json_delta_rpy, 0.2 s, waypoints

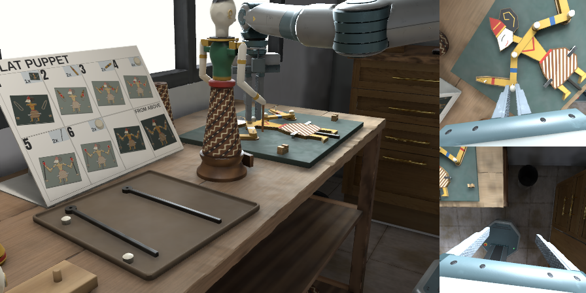R 416 -112 286, 0 0 -100, 0 -100 0, 128. L 652 482 80, -1 0 -100, -59 -81 1, 15. Base. Camera -30 1415 365, 62 -72 -31, -76 -65 0

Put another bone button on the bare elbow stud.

{"right": {"position": {"x": 0.0, "y": 0.2, "z": 0.0}}, "left": {"position": {"x": -1.5, "y": 0.7, "z": -18.3}, "rotation": {"roll": 0.2, "pitch": -0.3, "yaw": -0.5}, "grip": 0.00}}
